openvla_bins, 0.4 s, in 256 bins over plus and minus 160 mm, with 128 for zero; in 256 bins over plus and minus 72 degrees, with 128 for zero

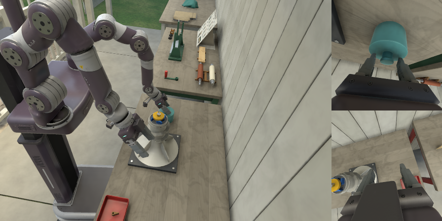R -69 130 789, 53 71 47, -21 64 -73, 73. L 12 -11 1360, 52 57 64, -14 -68 72, 60. Base. Camera 988, 8 -74 -67

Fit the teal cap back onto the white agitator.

128 128 128 128 128 128 198 128 127 128 128 129 128 56 128 128 128
